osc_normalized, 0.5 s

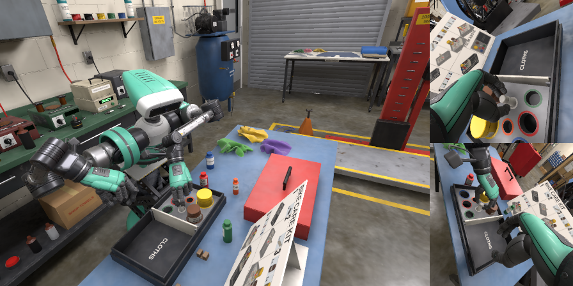R 459 -433 206, 0 0 -100, 64 77 1, 36, tips 15 22 124, 23 72 125, 6 72 125, -10 40 66, -22 39 59. L 504 -245 80, 6 0 -100, -74 67 -4, 22, tips 15 -28 124, 24 -65 125, 6 -65 125, -10 -42 58, -22 -41 52. Base. Camera 986 -666 663, -51 70 -49, 82 57 -5

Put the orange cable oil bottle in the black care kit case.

[0.000, 0.000, 0.000, 0.000, 0.000, 0.000, 0.25, 0.000, 0.000, 0.000, 0.000, 0.000, 0.000, 0.000, 0.000, 0.000, 0.000, 0.000, 0.000, 0.000, 0.000, 0.000, -0.003, 0.004, 0.032, 0.000, 0.000, 0.000, 0.22, -0.001, 0.029, 0.000, 0.000, -0.030, 0.000, 0.000, -0.026, 0.000, 0.001, 0.001, 0.033, 0.003, 0.007, 0.030, 0.000, 0.000, 0.000]
